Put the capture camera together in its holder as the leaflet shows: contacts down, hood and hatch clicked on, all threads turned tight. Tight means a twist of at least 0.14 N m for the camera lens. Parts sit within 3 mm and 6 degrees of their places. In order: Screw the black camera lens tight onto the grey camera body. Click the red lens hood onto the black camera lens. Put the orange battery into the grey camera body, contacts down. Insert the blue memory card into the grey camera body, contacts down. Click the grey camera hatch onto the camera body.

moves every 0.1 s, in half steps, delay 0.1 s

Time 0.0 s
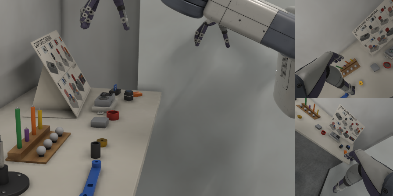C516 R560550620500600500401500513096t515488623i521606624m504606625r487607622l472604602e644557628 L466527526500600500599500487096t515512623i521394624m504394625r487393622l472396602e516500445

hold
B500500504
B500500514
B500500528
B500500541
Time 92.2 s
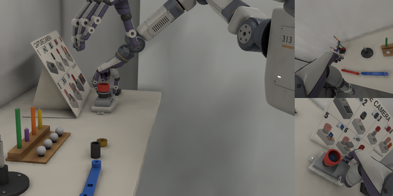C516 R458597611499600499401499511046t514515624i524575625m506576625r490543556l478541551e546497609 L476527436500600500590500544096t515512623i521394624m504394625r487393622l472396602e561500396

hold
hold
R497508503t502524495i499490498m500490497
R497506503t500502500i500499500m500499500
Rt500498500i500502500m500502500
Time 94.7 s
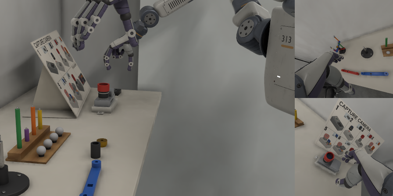C516 R470574610499600500401499511065t515507624i524587625m506587625r490540566l479539559e566484608 L476527436500600500590500544096t515512623i521394624m504394625r487393622l472396602e561500396

done
